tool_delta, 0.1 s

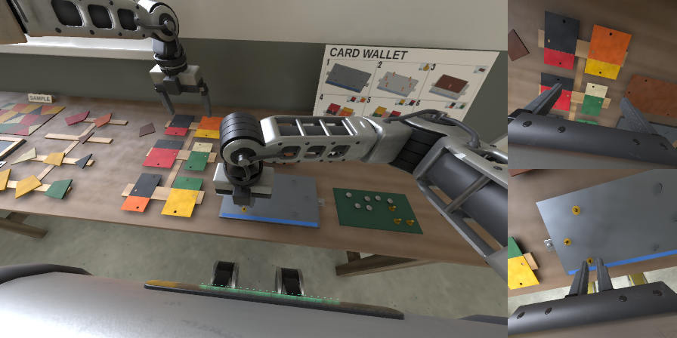R -19 382 179, 0 100 0, 99 0 -11, 15. L -192 310 439, 0 100 0, 99 0 -11, 106. Base. Head 5 54. Camera 434, 0 81 59, 100 0 0

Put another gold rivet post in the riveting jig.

R500528488500500500500 L500500500 B500500500 E499500
